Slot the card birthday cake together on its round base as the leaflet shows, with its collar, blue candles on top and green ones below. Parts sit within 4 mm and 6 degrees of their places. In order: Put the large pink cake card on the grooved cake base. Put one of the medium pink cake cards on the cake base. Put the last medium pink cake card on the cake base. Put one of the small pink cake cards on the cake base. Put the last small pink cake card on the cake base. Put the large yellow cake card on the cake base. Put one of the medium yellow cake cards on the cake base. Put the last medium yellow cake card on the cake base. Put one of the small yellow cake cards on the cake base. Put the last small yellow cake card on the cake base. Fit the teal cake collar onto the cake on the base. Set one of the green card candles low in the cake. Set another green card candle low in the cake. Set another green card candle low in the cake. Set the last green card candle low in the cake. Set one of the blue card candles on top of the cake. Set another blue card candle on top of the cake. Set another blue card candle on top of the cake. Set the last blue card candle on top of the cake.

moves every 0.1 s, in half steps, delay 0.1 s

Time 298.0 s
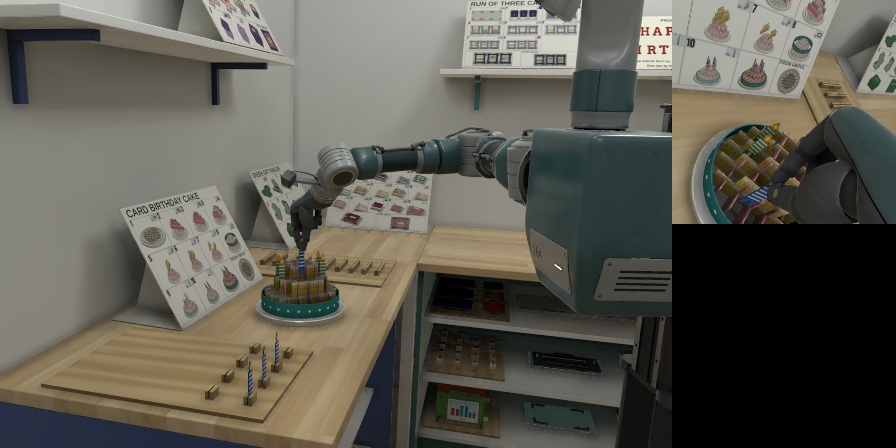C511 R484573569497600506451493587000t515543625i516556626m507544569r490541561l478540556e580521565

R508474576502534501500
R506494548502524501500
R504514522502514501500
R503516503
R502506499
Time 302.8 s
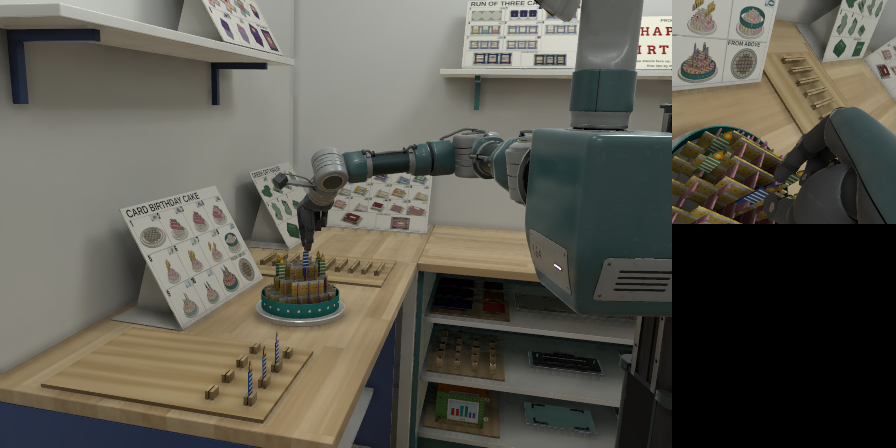C511 R485576583498600507469492595004t515534625i515561626m506544574r490541565l479539559e578521565

R502480499
hold
hold
hold
R501488490501498498500t500497500i500502500
R501482477501494498500t500495500i499505500
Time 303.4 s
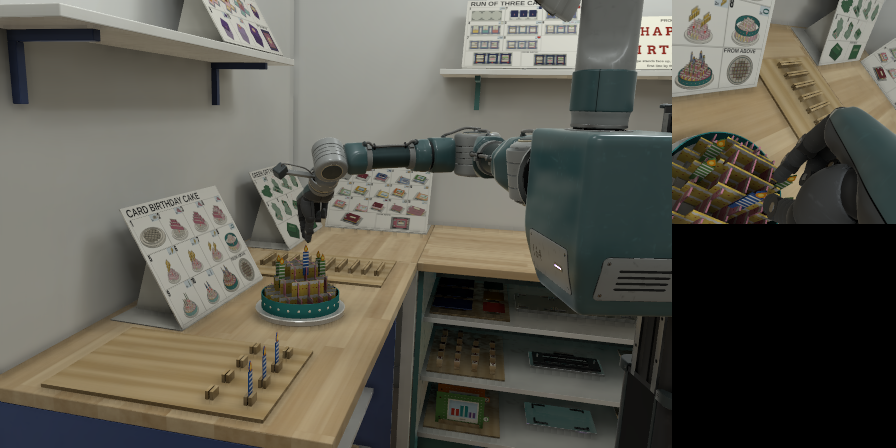C511 R485572583498600507469492595004t515534625i515561626m506544574r490541566l479539560e578521565

R497492449500484500500
R494512423499476502500
R492526402500468500500
R491530393500464500500
R488532390500464500500
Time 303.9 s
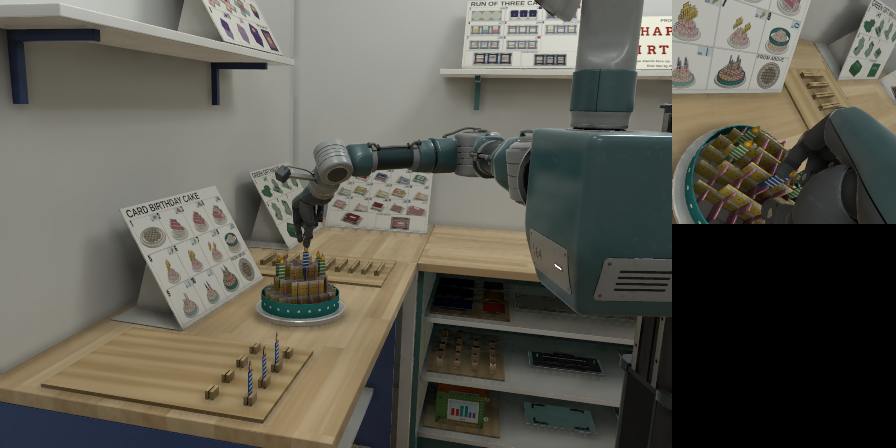C511 R484573569497600507455492589011t515529625i515565626m506544574r490541566l479539560e578521565

R490532390500464500500
R490532390498464499500
R491532391498464499500
R491532391498464499500
R490532390500464500500
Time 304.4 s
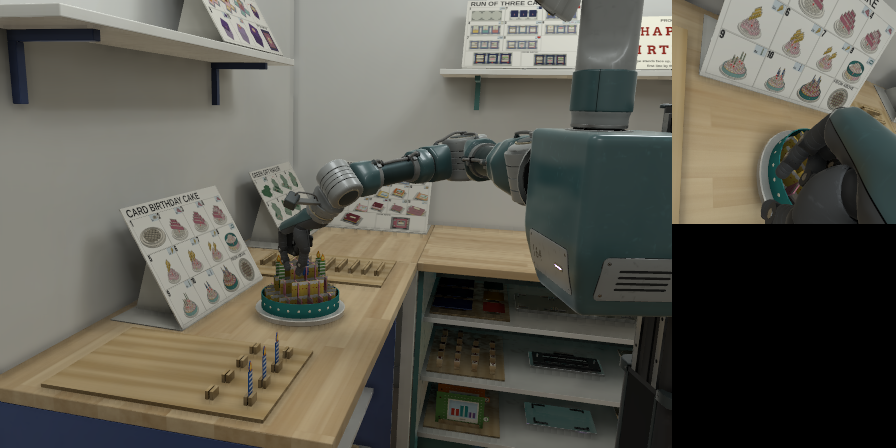C511 R480581541495600506429492570011t515529625i515565626m506544574r490541566l479539560e571523564

R490532390500464500500e452508492
R489530392500464500500e451508489
R491526399498466501500e451514483
R494530410498470499500
R497528441500480500500
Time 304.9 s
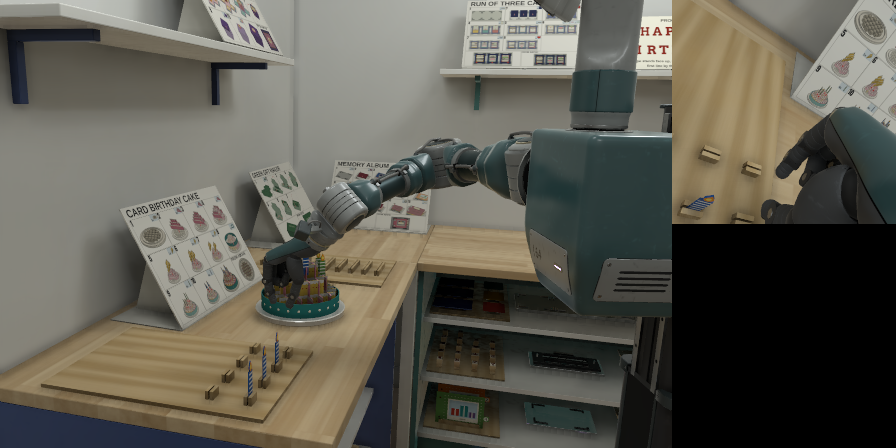C511 R477589514494600504410493544011t515529625i515565626m506544574r490541566l479539560e558527561

R500528473500490500500
R500516492
hold
hold
hold
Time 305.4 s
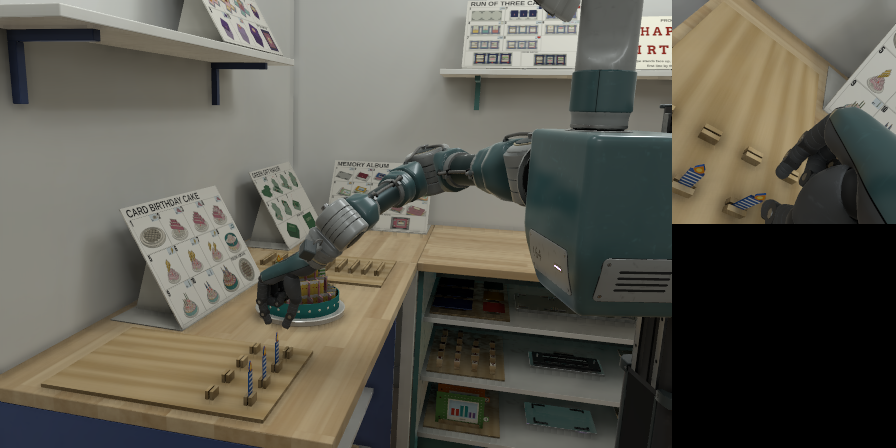C511 R476595506494600503407493535011t515529625i515565626m506544574r490541566l479539560e553530559

R502512499t500507500i501493500
R504526499498498501500
R504532499t500507499i501492499
R502528499t500506499i501492499
R503520497t500505500
R501512496i500495500
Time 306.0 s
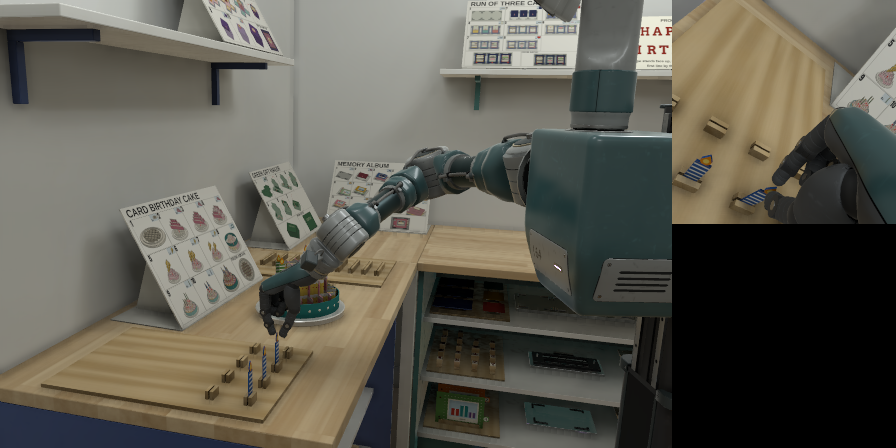C511 R476600506493600502406493534000t515537624i516556626m506544574r490541566l479539560e553531559

R502506499
Rt501503498i501496498m500500499r500500499l500500499
Ri501496498m500500497r500500497l500500498
Rt501506498i501494498l500500497
Rm500500497r500500497
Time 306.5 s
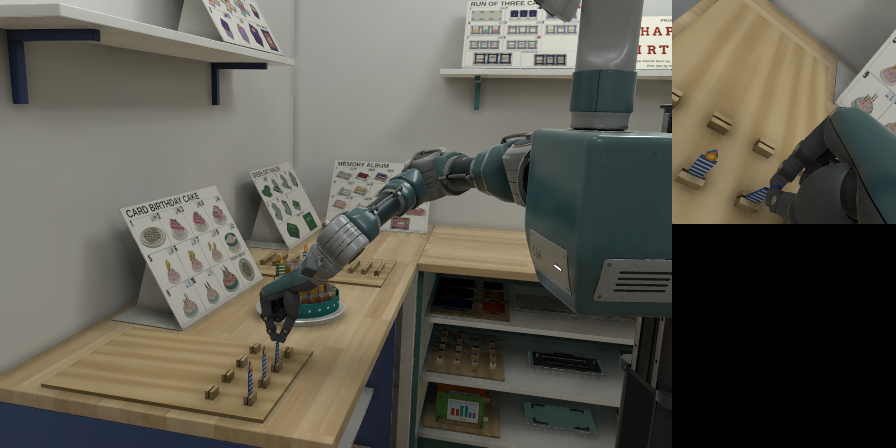C511 R476602506493600502406493534000t515539624i517553625m506544573r490541565l479539559e553532559

R501494498t500506499m500500497r500500497l501501498
R501484498r500501498
R502472501
R502456515500496500500
R501442538502490501500
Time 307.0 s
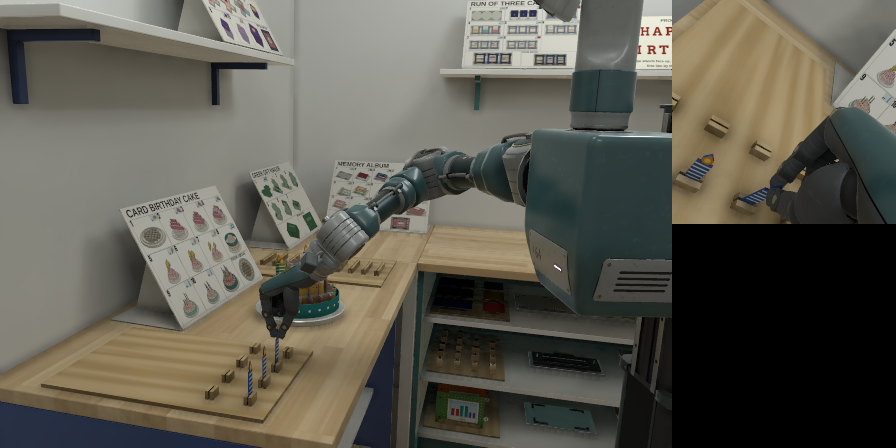C511 R476600506493600502406493534000t515540624i516552626m506544569r490541561l479540556e554531559

R499442566502484501500
R498450589500480500500
R496454601500478500500
R496456601499478502500
R496456601499476502500
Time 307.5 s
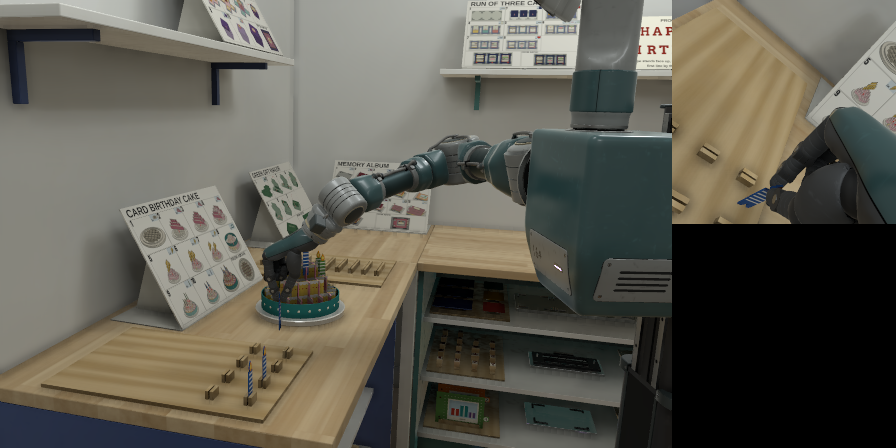C511 R476587524493600501402493521000t514540624i516552626m506544569r490541561l479540556e571524564

R496456601500476500500
R496454601502476501500
R496456601501476502500
R498456602501476502500
R499456600500476500500
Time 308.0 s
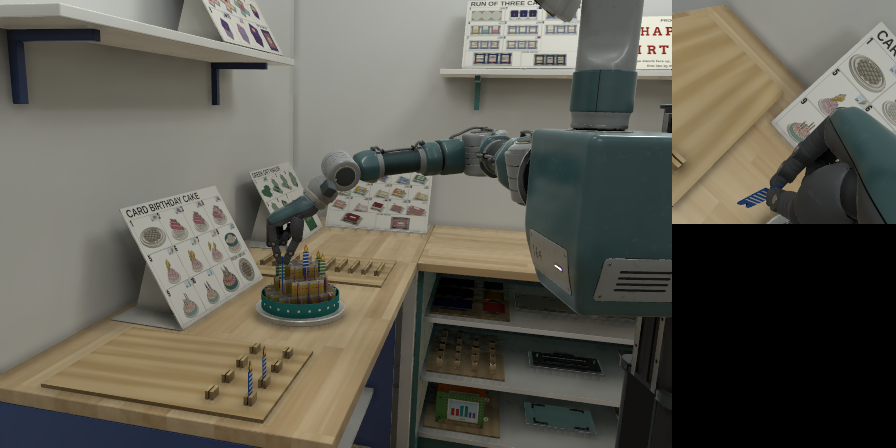C511 R474576551493600500400493501000t514540624i516552626m506544569r490541561l479540556e583520565

R499456600500476500500
R497458599502476501500
R497458599502476501500
R497466593502478501500
R499498573502482501500
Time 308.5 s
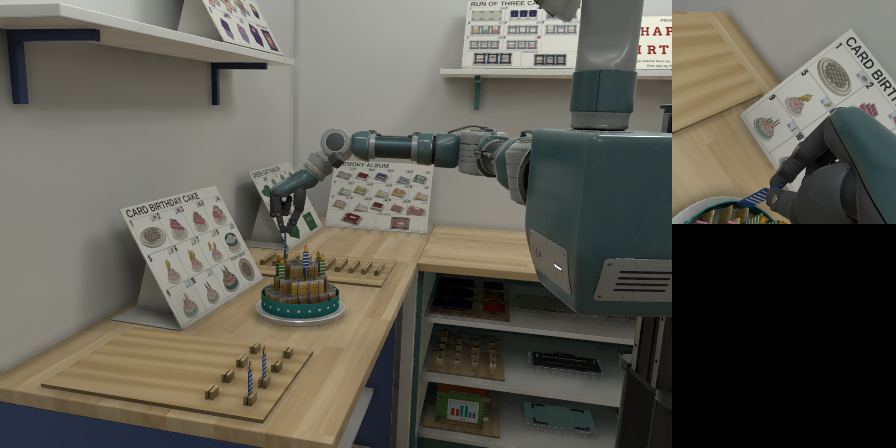C511 R474565577493600498402492480000t514540624i516552626m506544569r490541561l479540556e580520565

R501530546502488501500
R502542521
R503534505
R503518497501500498500
R503506497
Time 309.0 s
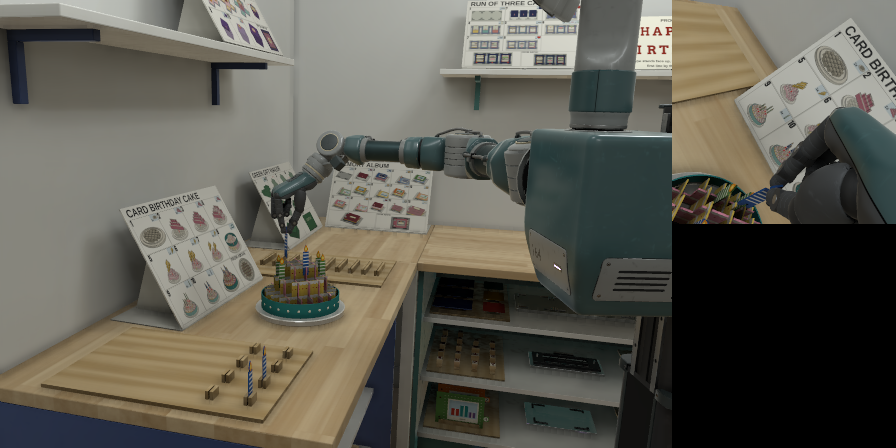C511 R473570589493600498405492471000t514540624i516552626m506544569r490541561l479540556e573522564

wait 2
R503498497
hold
R504498495
hold
Rt502505498r500500499l500500499
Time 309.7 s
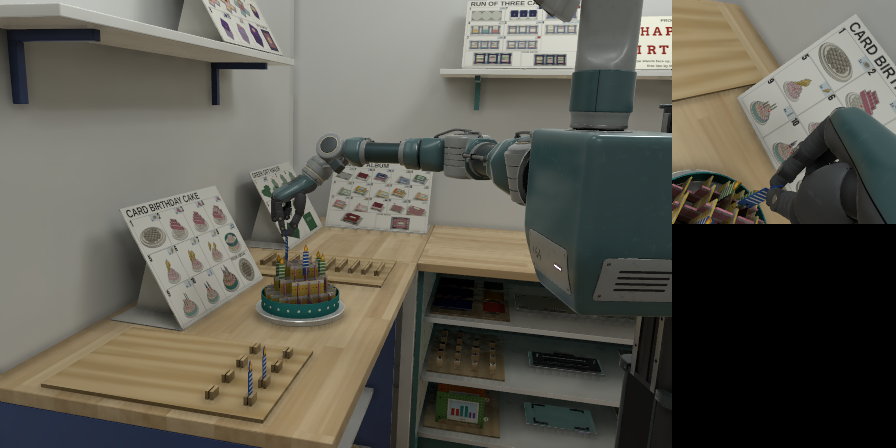C511 R473571588494600497405493471000t514540624i516552626m506544569r490541561l479540556e573522564

hold
hold
hold
R503502497499502502500
R503504497501504502500
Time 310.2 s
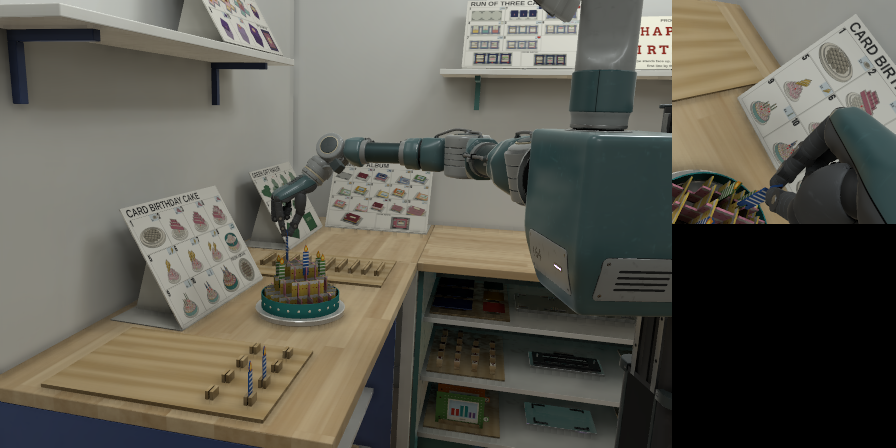C511 R473571588493600497405493471000t515539624i516552626m506544569r490541561l479540555e573522564

R503506497
R503508497502502501500
R503510497500502500500
R502510499
R502508499
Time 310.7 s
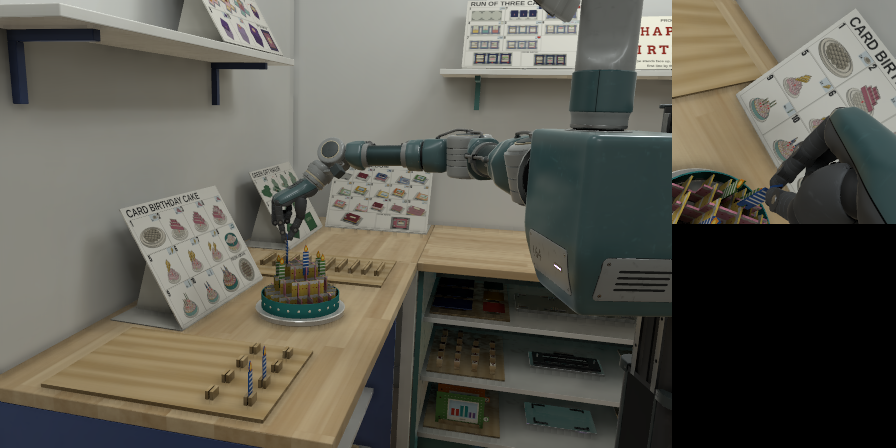C511 R473574588493600498404492473000t515539624i516552626m506544569r490541561l479540555e574522565

R501508496
R501508496
R503508497
R502510499
R503510497502498501500
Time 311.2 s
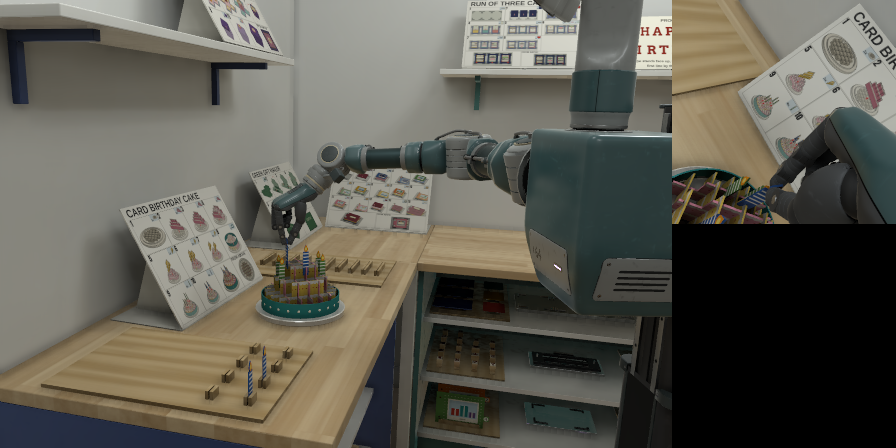C511 R473576588493600498404492473000t515539624i516552626m506544569r490541561l479540555e574522564

R503510497
R503508497
R502508499
hold
hold
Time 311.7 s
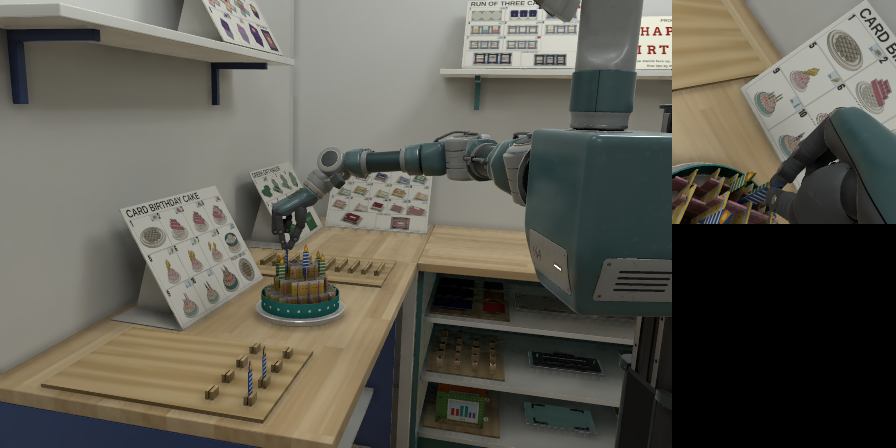C511 R473579588492600499404492472000t515540624i516552626m506544569r490541561l479540555e573523564

hold
Rt500503500i500497499
Rt500501500i500499500
Rt500499500i500501500
Rt500498500i500502500
R501500496t501497500i500502500
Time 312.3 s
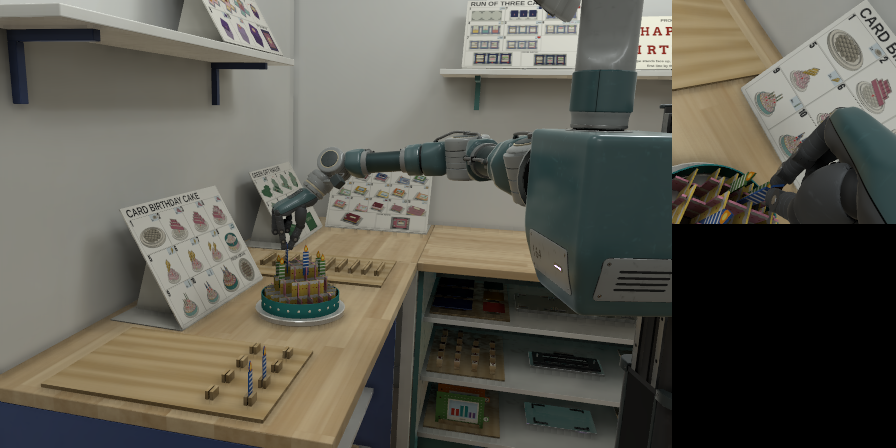C511 R473579588492600499404492472000t515538624i516552626m506544569r490541561l479540555e573523564

Rt500498499i499505500
Rt500495499i498514500m500500502r500500502l500500502
Rt500495500i498516500m500500504r500499503l500499502
Rt500497500i499506498m500500504l500499503
Rt500501500i500500499r500500502
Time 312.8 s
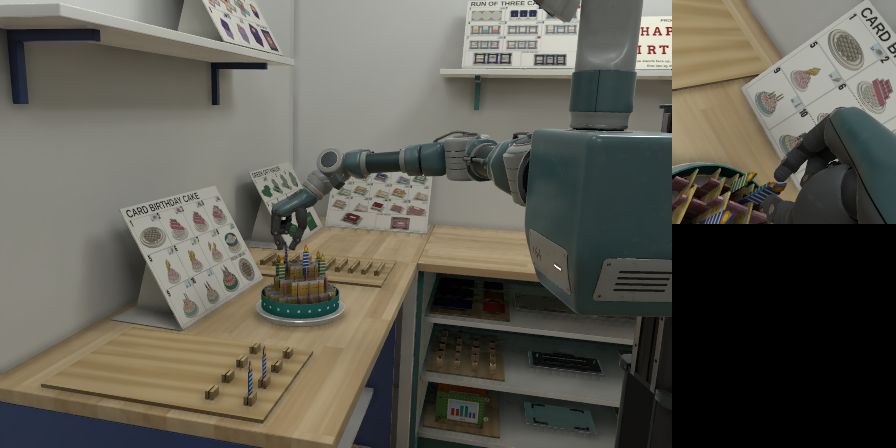C511 R473580588493600499404492472007t515532624i515564626m506544572r491540563l479539557e573523564

R503494497i500497500m500500502r500500502l500500502
R503488497
R502478499r500500502l500500501
R502466499i500499500
R502464499
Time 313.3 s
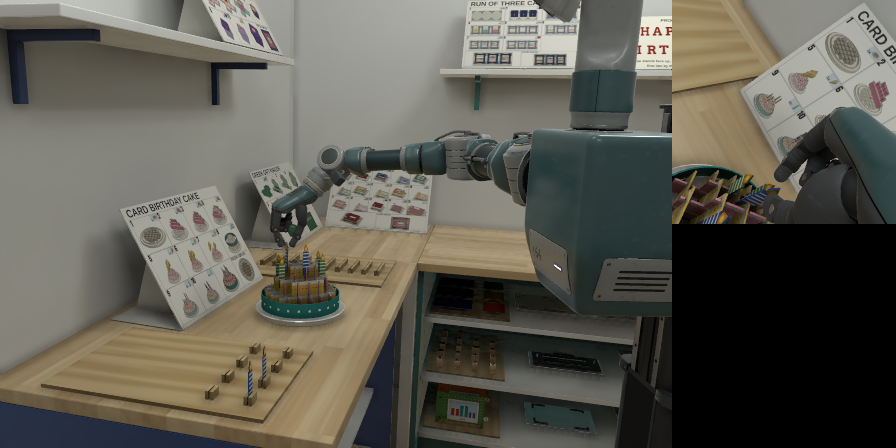C511 R473577588492600499404492472004t515533624i515561625m506544574r491540566l478539559e574522564

R503470497
R503484497
R501492496
hold
hold
hold
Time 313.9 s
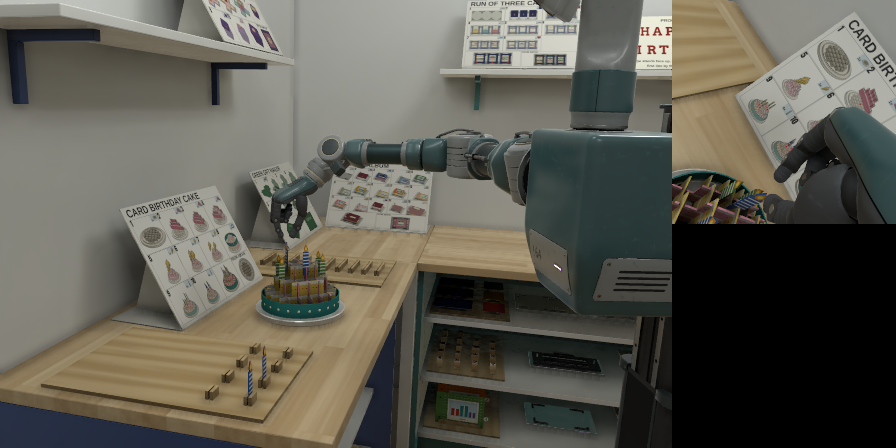C511 R473572588493600499404492472004t515533624i515560625m506544574r491540566l478539559e574522564

R503490490t500495501i500505500
R503484478500504500500
R502492451500508500500t500496500
R502506423500514500500
R502518403500518500500
R502522392498520499500
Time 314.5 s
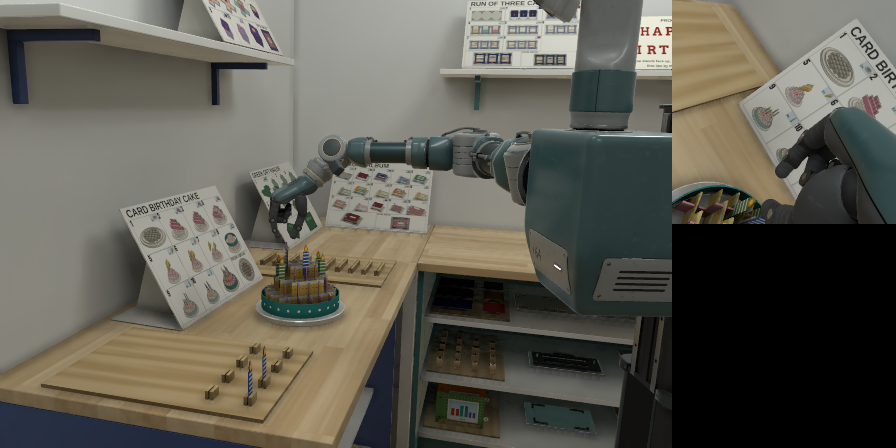C511 R473571580493600499403493478011t515529624i516565625m506544574r491540566l478539559e578521565

R500524389498520499500
R502524390498520499500
R502522390500520500500
R502524390500520500500
R500522389498520501500
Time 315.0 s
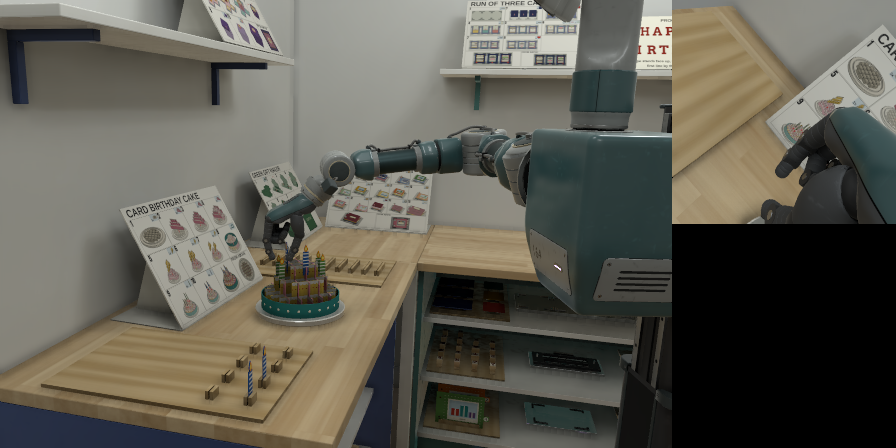C511 R473578553493600500400493495011t515529624i516565625m506544574r491540566l478539559e582520565

R502524390498520499500
R500524389500520500500
R500524391500522500500
R502524392498522499500e431526487
R502522392498520499500e422528481
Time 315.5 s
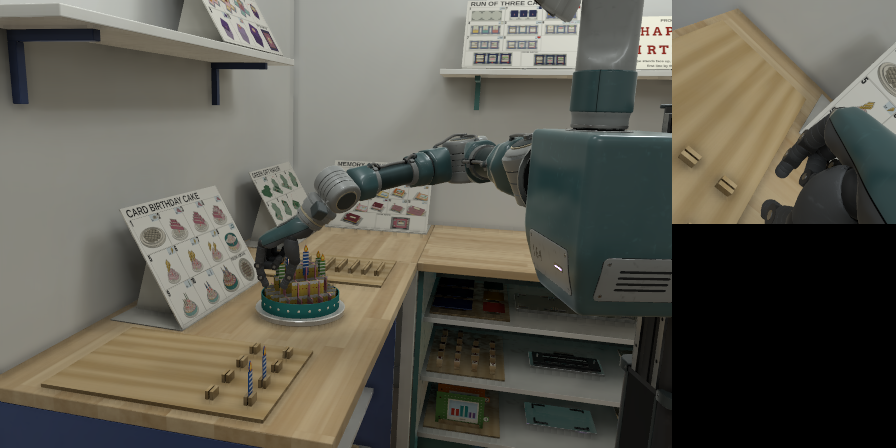C511 R473584525493600501401493513011t515529624i516565625m506544574r491540566l478539559e571525564

R500522391500520500500e412530473
R502524392500520500500
R502522398500520500500
R504524411500516500500
R502524444500510500500
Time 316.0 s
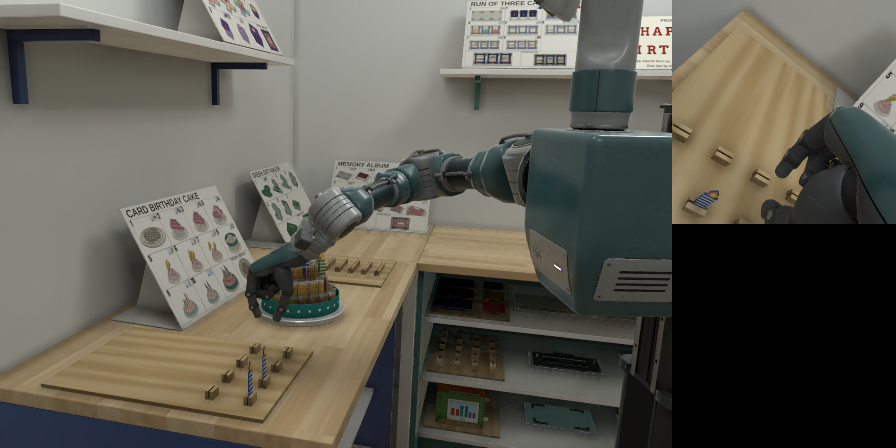C511 R472590498493600502405493530011t515529624i516565625m506544574r491540566l478539559e548534556

R501524475
R502516494
hold
R503500497500500500500
hold
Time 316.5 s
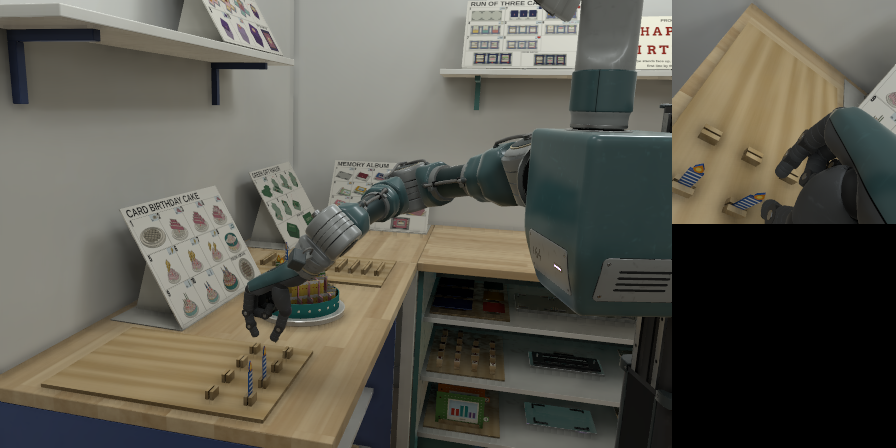C511 R472595490493600502406492535011t515529624i516565625m506544574r491540566l478539559e541538552

R501500496t500502500i499498500
R501510498t500505500i500495500
R501522498501500498500
R503530497t500504500i501495500
R503528497t500504500i500495500
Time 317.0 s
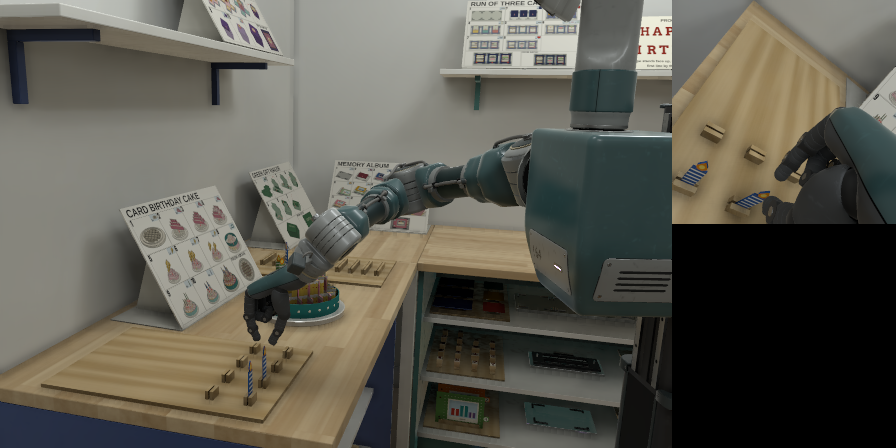C511 R472597490493600502406493535005t515532624i516561625m506544574r491540566l478539559e541539551

R502522499i500495500
R502512499t500504500i501495500
Rt500504500i501494500
R501500498t500504500
Rt500504500
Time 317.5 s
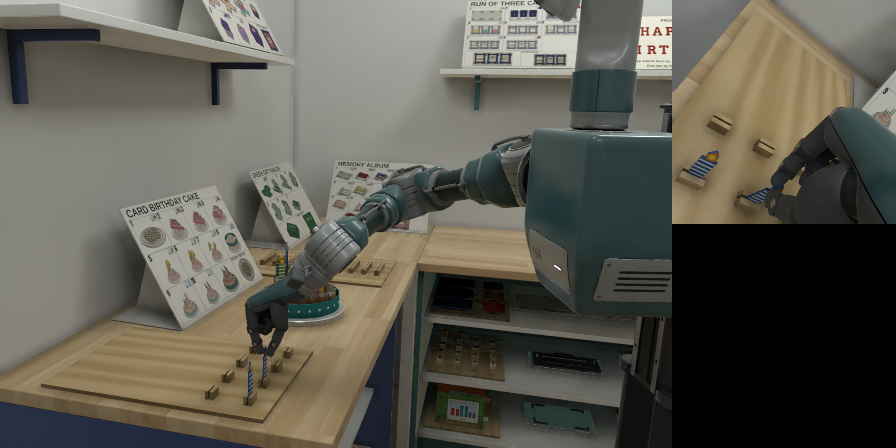C511 R472602490494600502406493535000t515538624i517554626m506544574r491540566l478539559e541541551

Rt500501500i500496499
R502500499t501504498i501494498m500500498r499500498l501500499
R502498499m500500497r499500497l501501498
R502488499t500506498i501494498m500500497l501500497
R502472501m500500497r500500497l500500498e502482507
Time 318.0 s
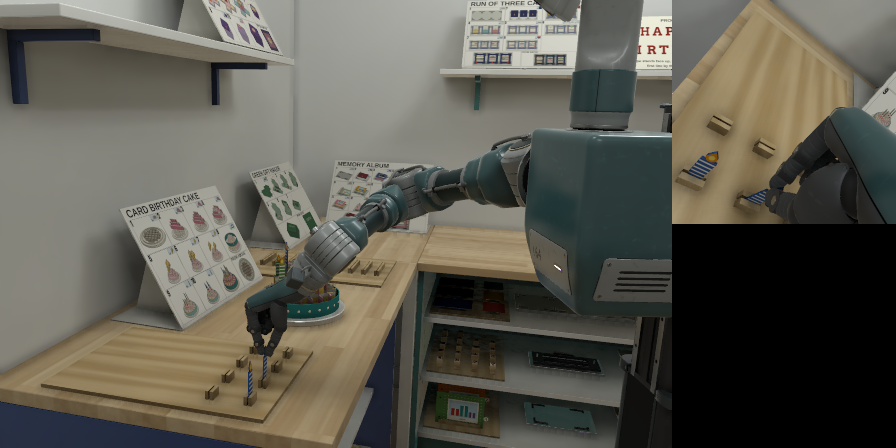C511 R472602490494600502406493535000t515539624i517552626m506544573r490540565l479539558e541541551

R505452516500496500500m500500497l500501498
R508442536500492500500
R512442564500488500500
R517450587500484500500
R518454598500482500500t501505499r500501499
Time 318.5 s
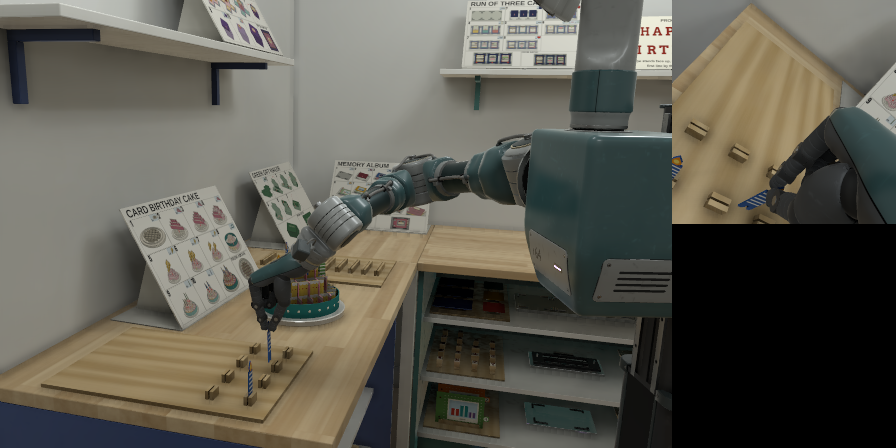C511 R473591497494600502405494530000t515539624i517552626m506544569r490540562l479540555e548534556

R518456599499482502500
R516456599499482502500
R518454599500482500500
R518454599500482500500
R518454599500482500500
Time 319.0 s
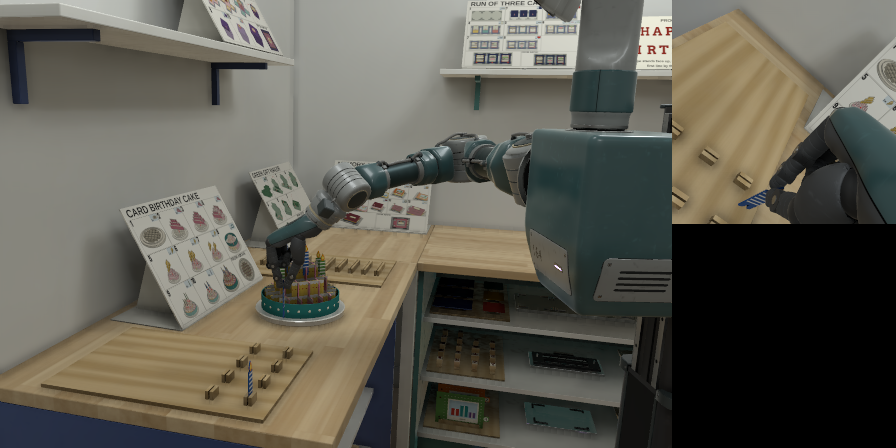C511 R478580523494600501401494514000t515539625i517552626m506544569r490541561l479540555e574523565

R518456599502482501500
R516456599502482501500
R518456598502482501500e544494499
R518456598500482500500
R518456598500482500500
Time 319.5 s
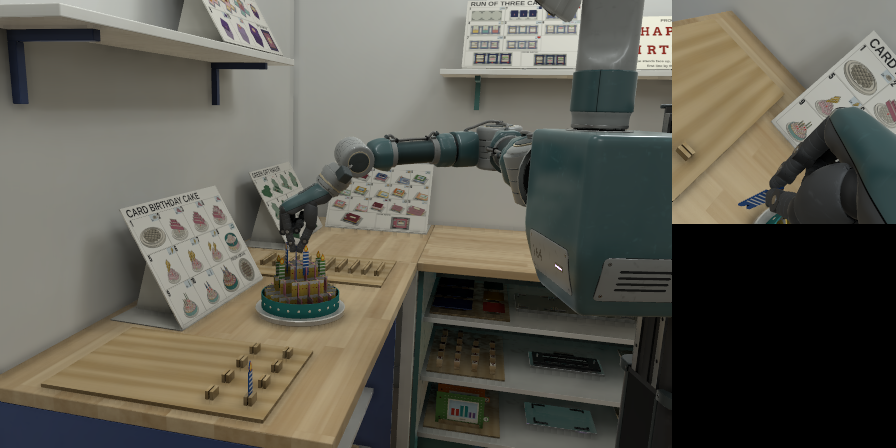C511 R482569549494600500400494499000t515539625i517552626m506544569r490541561l479540555e590517565

R518458599500482500500
R516456597502480501500
R518456598502480501500
R518454598502482501500
R517460595500482500500
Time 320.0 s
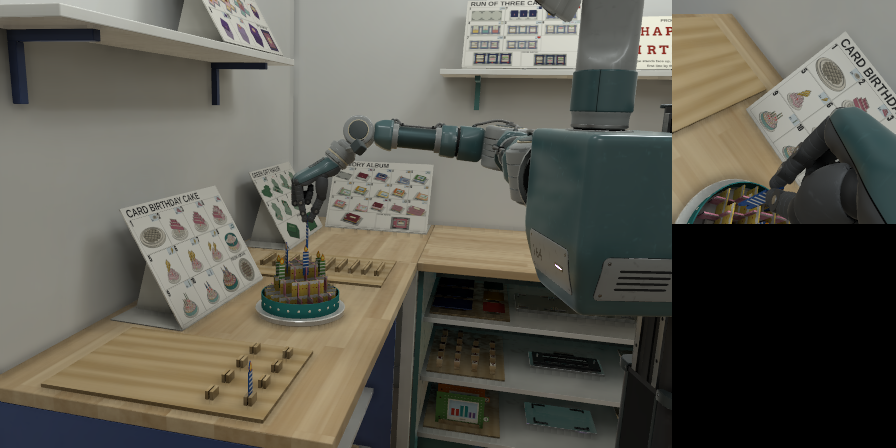C511 R487558575493600499402493483000t515539625i517552626m506544569r490541561l479540555e593517564

R514482584500484500500
R513510569502486501500
R509538540t502506498i501495498
R506556514
R502562499
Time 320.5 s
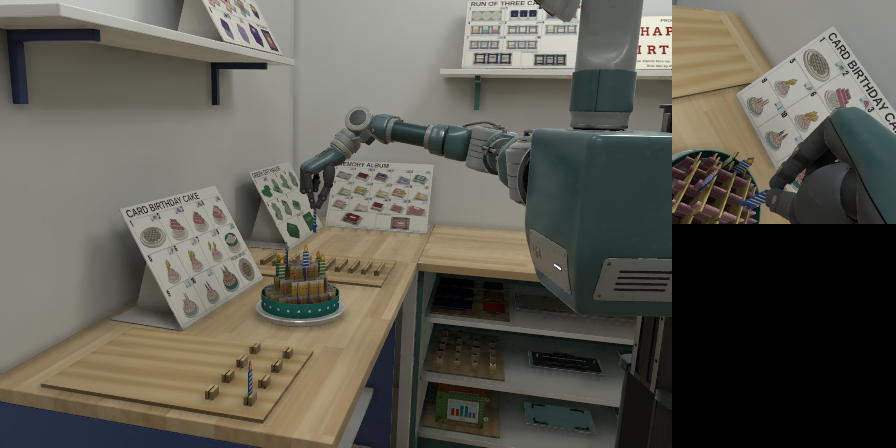C511 R490557595493600498405493471000t515539625i517552626m506544569r490541561l479540555e586519565

R503560497
R503550497500500500500
R503536497
R503518497
hold
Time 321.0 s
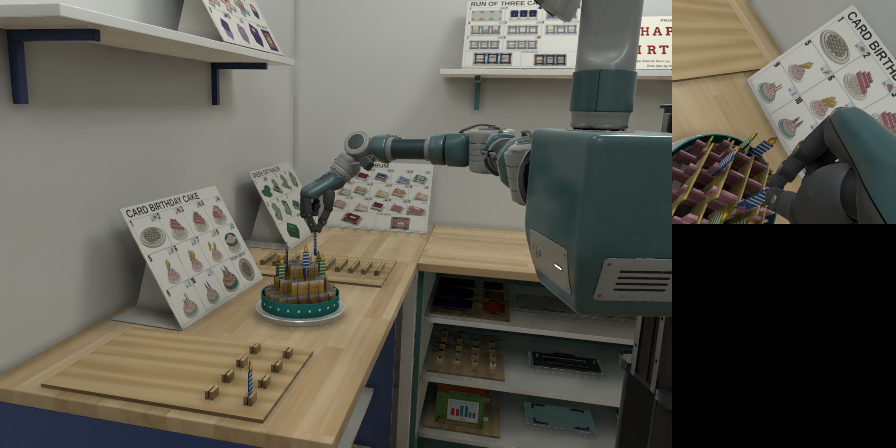C511 R490571595493600498405493470000t516540624i517552626m506544569r490541561l479540555e586519565

hold
hold
R501498498
R501500498499500502500
R501504496
R503506497499500502500
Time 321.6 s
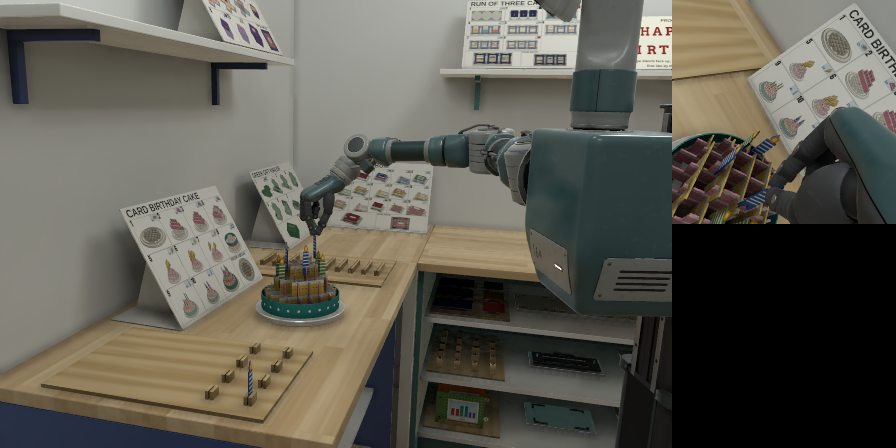C511 R490572595493600498405492470000t516540624i517552626m506544569r490541561l479540555e586519565

R501506496499500502500
R501508498
R501508496
R503508497
R503508497
